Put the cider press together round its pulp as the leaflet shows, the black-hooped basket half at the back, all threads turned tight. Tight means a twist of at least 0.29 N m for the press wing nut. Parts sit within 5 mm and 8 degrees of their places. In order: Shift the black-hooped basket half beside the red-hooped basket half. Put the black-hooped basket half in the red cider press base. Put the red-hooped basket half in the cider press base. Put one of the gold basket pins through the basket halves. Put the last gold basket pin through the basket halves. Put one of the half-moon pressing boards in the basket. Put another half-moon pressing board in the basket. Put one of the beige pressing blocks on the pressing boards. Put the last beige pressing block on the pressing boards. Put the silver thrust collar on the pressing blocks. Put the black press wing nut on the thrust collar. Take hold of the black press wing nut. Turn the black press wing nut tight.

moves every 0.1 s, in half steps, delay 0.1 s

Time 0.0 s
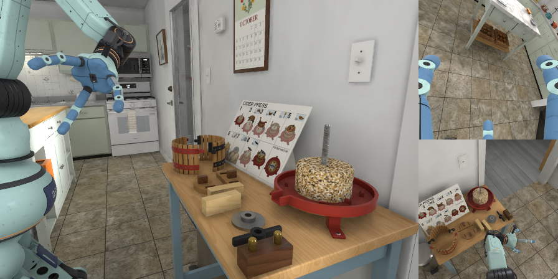C513 R437506366495550414401489500142t500418647i571541647m429541647e377416429

hold
R500494500
R502478502e500478500
R504460502500500498500e504458498
R506454503e506446495
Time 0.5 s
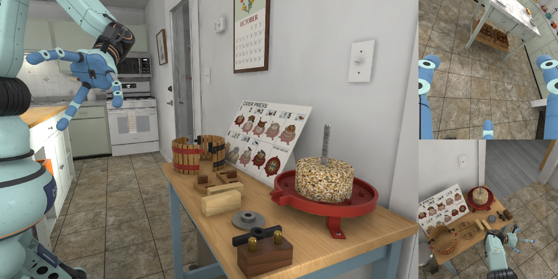C513 R437502365495550414401489500142t500418647i571541647m429541647e377415429

R504464502e510452495
R498474498500500502500e511460495
R494492497
hold
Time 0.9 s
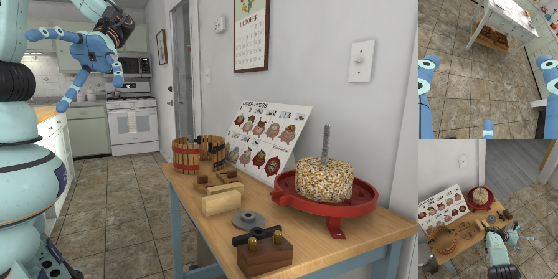C513 R438495366495550414401489499142t500418647i571541647m429541647e378404428

hold
hold
hold
hold
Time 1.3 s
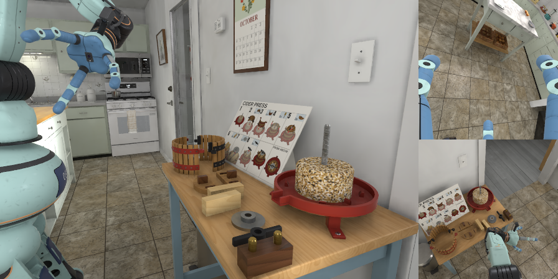C513 R437495365495550414401489500142t500418647i571541647m429541647e379404428

B502498500
B504494499
B506490498
B509487498
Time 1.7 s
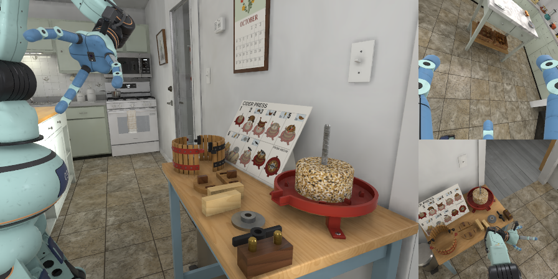C513 R439495365495550414401489500142t500418647i571541647m429541647e380404427

B512483498
B514479497
B516475496
B518472495
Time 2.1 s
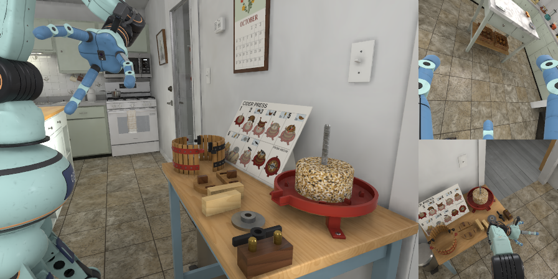C513 R446495359494550414401489500142t500418647i571541647m429541647e387404423

B520470495
B522468495
B523466495
B524464495
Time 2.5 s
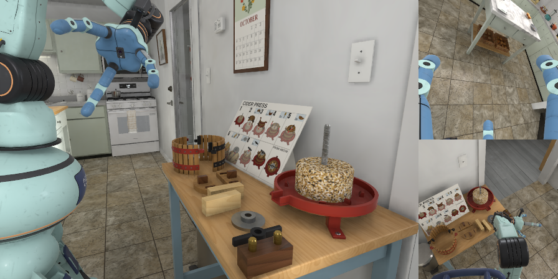C513 R459495350493550414401489502142t500418647i571541647m429541647e400404415

B525463494
B525462494
R498498502 B526461494
B526461494
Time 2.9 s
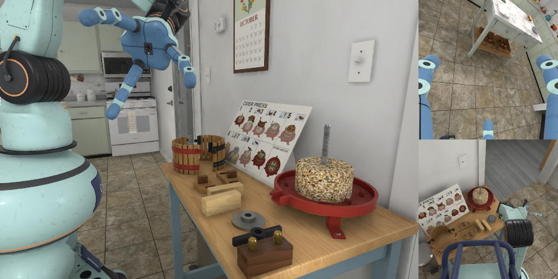C513 R475495338491550414401489504142t500418647i571541647m429541647e417404404

B525462494
B525462494
B524464494
B523465495
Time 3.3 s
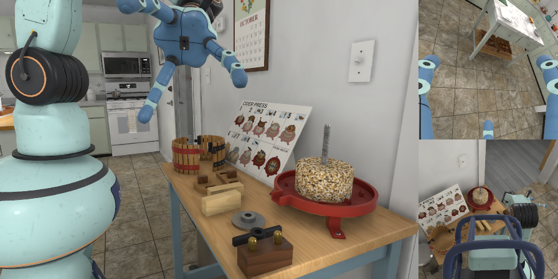C513 R491495326490550414401489506142t500418647i571541647m429541647e433404393

B522467495
B521470495
B519472495
B517475496
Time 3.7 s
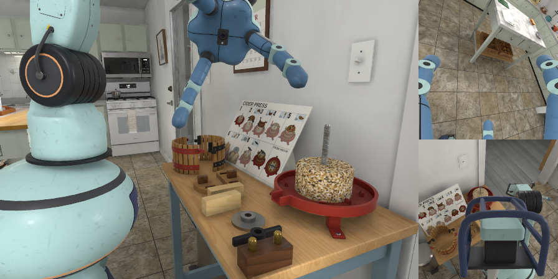C513 R503495316488550414401489507142t500418647i571541647m429541647e448404383

B514479497
B512482498
B509486498
B506490498
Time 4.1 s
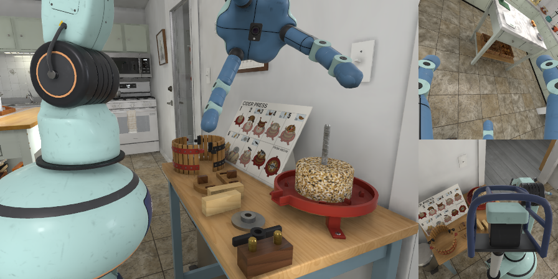C513 R512495309488550414401489508142t500418647i571541647m429541647e457404377

B504494499
hold
hold
hold
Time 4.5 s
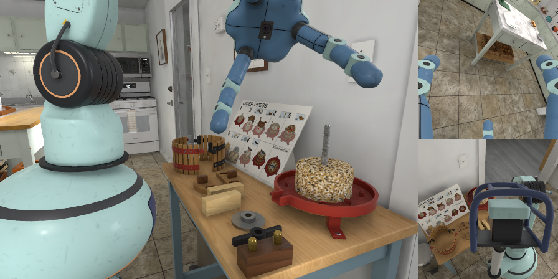C513 R514495307487550414401489508142t500418647i571541647m429541647e460404374

hold
hold
hold
hold
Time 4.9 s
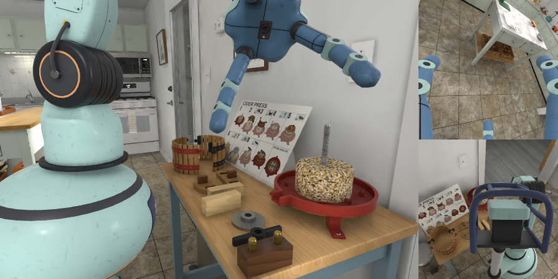C513 R513495307487550414401489508142t500418647i571541647m429541647e460404375

R513502512500504490500t500507500i494497500m506497500
R529506525502508479500t500512500i490494500m510494500
R552512545504514467500t500511500i490494500m510494500
R569514562507520454500t500509499i491495499m509495499
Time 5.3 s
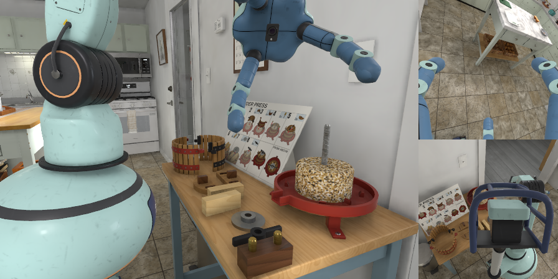C513 R518496311489552415401500512129t500427647i563536647m437536647e461404375

R577518579510524445500t500506500i491495500m509495500
R579520590511528443500t500505500i490495500m510495500
R577522601513530442500t500505500i490494500m510494500
R574522608517530444500t500507500i490494500m510494500
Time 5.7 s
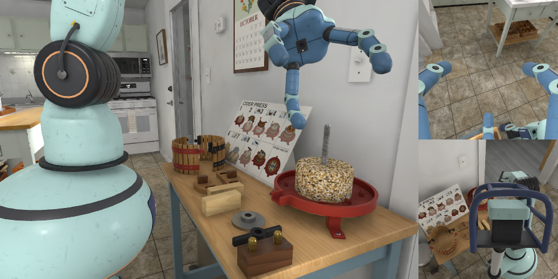C513 R535500329496561421413537532107t500435647i552530647m448530647e469406378

R564522608518530447500t500508500i490494500m510494500
R559522613519532449500t500508500i490494500m510494500
R552520616520532455500t500508500i490494500m510494500
R546520621522532457500t500508500i490494500m510494500
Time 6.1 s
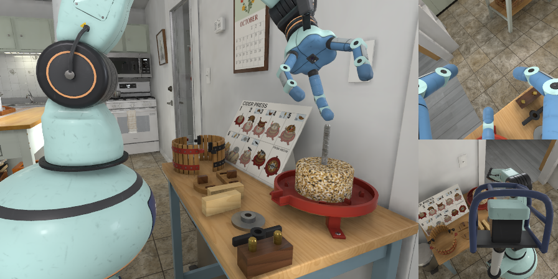C513 R548505353504570429442560555083t500445647i540523647m460523647e476410383

R539520623524534458500t500509500i489494500m511494500
R530520622523534463500t500511500i489494500m511494500
R525518626524534467500t500512500i495497500m505497500
R519518629524534469500t500512500i495497500m505497500
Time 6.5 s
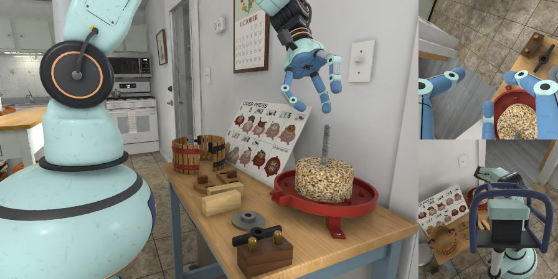C513 R556510380509579439477561576056t500457647i528516647m472516647e481413391

R511518628525534471500t500512500
R503518628525534473500t500504499i494496498m506496498
R497516629526534475500t500514495i480489491m520489491
R491514630526536478500t500505499i495497498m505497498
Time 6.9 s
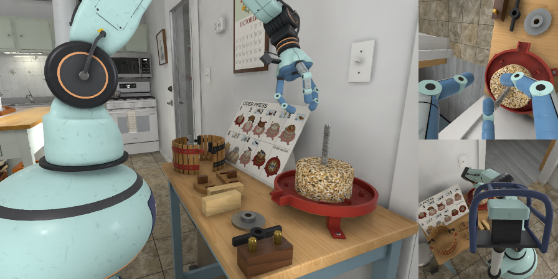C513 R558513408513586451510548587041t500468646i523513646m477513646e484417400

R485514629527536482500t500513497i488493495m512493495
R481514628526536485500t500497503i511506505m489506505
R473512624524536485500t500496502
R466510625524536487500
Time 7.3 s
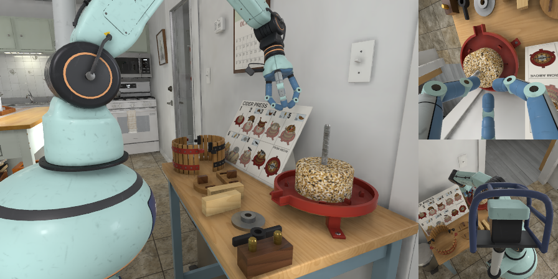C513 R555516437513592463539529587025t500476645i517509644m483510644e485421409

R459508624525536491500
R456508619525534493500
R450508618524534495500
R444506617522536498500
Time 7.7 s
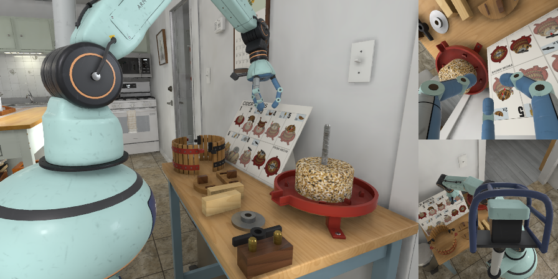C513 R546518463512596476562511577040t500472646i524514647m476514647e483425419

R437506616520536500500
R433504613521534502500
R428504608521534504500
R428504600519532504500
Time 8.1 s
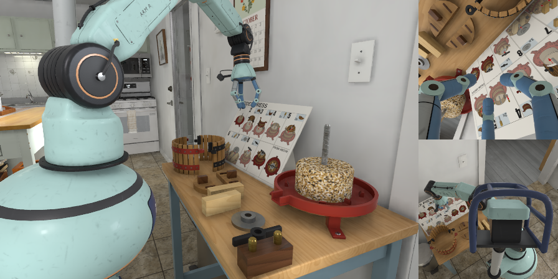C513 R532519488507599488581501559040t500472646i524514647m476514647e480430428

R447506570513524504500
R467512539507514503500
R469522537507512505500
R460534545509516504500
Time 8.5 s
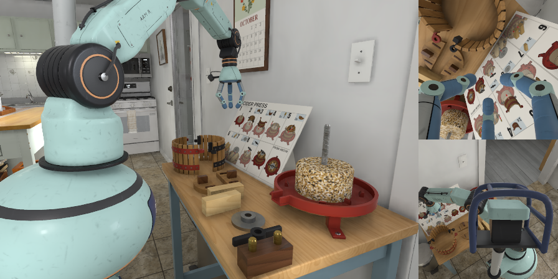C513 R521522503503600495589499545040t500472646i524514647m476514647e477433434

R461548542507514505500
R470560532505510503500
R483572518505506503500
R493576505
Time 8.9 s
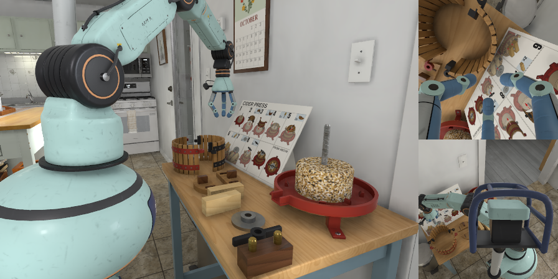C513 R514533511500600499593500537040t500472646i524514647m476514647e476438439

R500560500
R502542500
R500520500
hold
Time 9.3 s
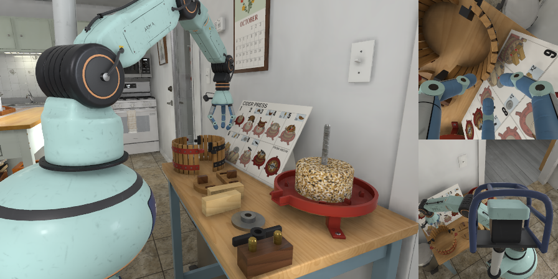C513 R513545511499600500593501537040t500472646i524514647m476514647e477443442

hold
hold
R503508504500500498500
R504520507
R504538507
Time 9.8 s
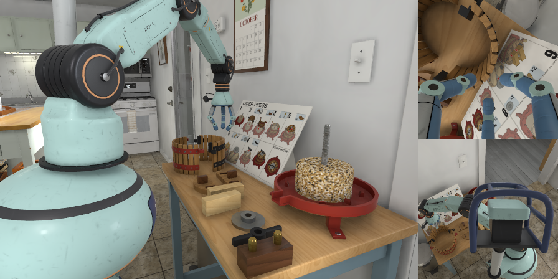C513 R514545511500600500593500537040t500472646i524514647m476514647e477443443

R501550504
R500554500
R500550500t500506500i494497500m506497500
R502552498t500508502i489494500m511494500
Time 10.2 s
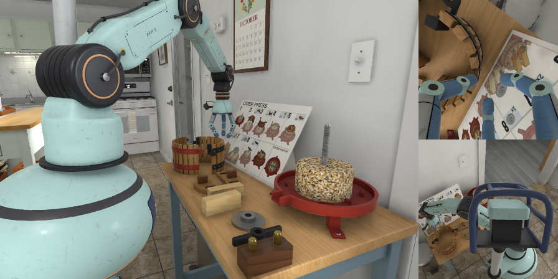C513 R514553513500600500593500537038t500475645i524514647m476514647e479448446

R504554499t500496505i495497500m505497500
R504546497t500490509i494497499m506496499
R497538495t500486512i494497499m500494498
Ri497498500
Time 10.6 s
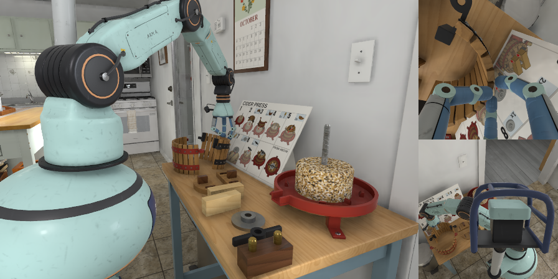C513 R515557513500600501593499537015t500499633i517510647m482517648e479450447

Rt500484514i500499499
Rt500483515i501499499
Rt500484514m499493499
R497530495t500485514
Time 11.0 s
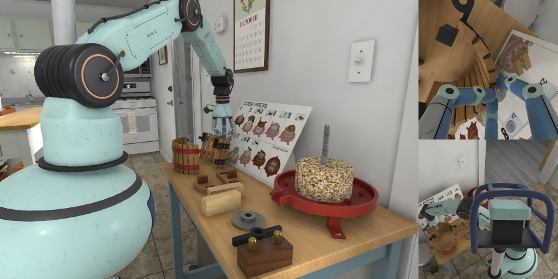C513 R514557513501600501593498537017t500503632i516511647m482519647e479450447

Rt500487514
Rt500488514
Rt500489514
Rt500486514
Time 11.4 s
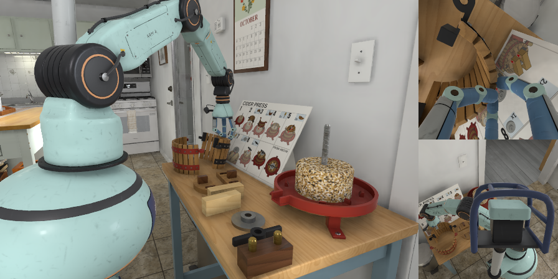C513 R514557513501600501593498537020t500507633i517512647m482519647e479450447

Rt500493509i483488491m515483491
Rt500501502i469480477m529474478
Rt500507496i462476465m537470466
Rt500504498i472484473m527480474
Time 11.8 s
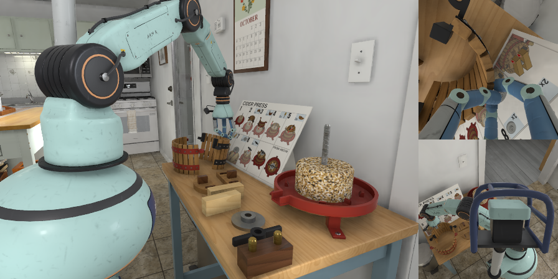C513 R514558513501600501593498537007t500514631i506504642m491509642e479451447

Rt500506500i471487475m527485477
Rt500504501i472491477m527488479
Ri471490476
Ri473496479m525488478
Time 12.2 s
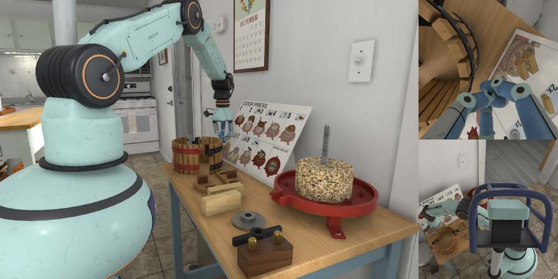C513 R514561512500600500593500537006t500521629i502490637m498499638e480452447

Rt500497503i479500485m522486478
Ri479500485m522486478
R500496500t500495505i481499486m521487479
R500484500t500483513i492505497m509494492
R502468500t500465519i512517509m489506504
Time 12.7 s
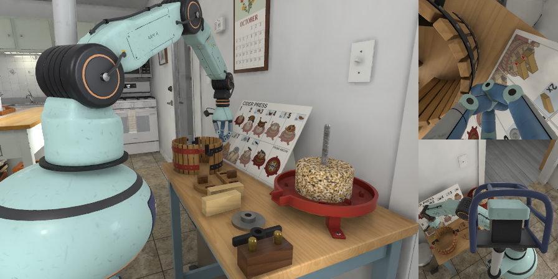C513 R514560512500600500593500537011t500523627i496485633m502499638e480452447

R500454498t500454519i525525513m477513508
R498446490t500455518i524526512m479514507
R491450475500502500500t500469511m487511503
R487456466500504500500t500489502i505509502m495505501
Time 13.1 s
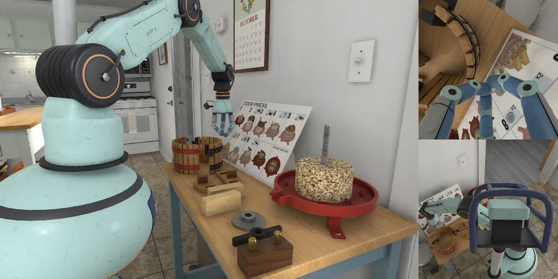C513 R514551511500600500593499537017t500486645i517504645m483507646e478446444

R487468466
R489478474498502502500t500472503i496500498m503499498
R493490487t500494500i503502500m497502500
Rt500502498
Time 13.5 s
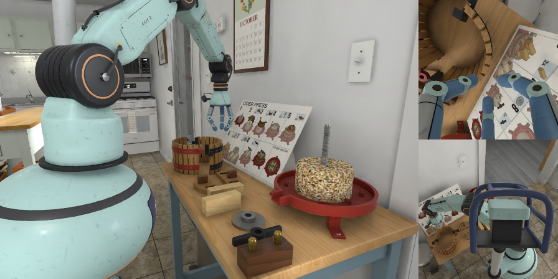C513 R511544505500600500594500535036t500470648i521512646m479512646e476437438

hold
hold
Ri501501500
hold
